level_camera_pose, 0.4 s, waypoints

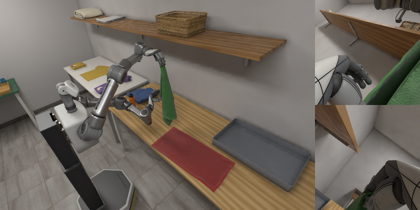R -8 490 1178, 46 77 -45, 55 -64 -54, 0, tips 18 48 133, 21 62 136, 5 57 135, -11 52 132. L -36 756 1203, 89 -8 45, 45 34 -83, 49, tips 13 -19 134, 25 -83 136, 7 -84 135, -11 -83 132. Base. Camera 1131, -5 58 81, 100 9 0
R498622544546577455555436446000t500500500i500500500m500500500r500500500 L491689551589492545545534417049t500500500i500500500m500500500r500500500 B500500500

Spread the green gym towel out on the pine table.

Rt503527487i500477490m501493496 L492690550589492545545534417036t501494500i500508500m500508500r500508500
